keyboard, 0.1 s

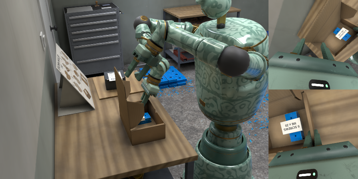R -1 680 1153, -45 88 -13, -27 0 96, 9. L -27 434 956, -60 80 -7, 64 54 55, 56. Base. Camera 736, -3 46 89, 100 6 0

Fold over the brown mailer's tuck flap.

R> x9 L> a9 r7 w3 k3 e2 j1
